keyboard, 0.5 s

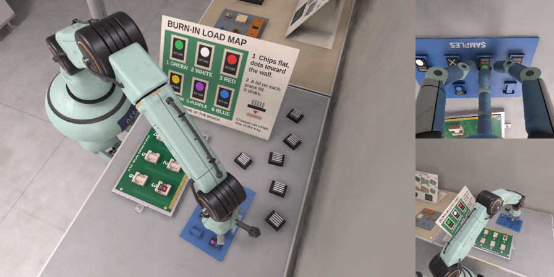R 6 760 141, -1 100 -2, -87 -1 -50, 22, tips 0 -24 147, 21 12 146, 8 -4 131. Camera 790, -3 88 47, 100 4 0

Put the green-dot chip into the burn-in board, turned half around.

> f9
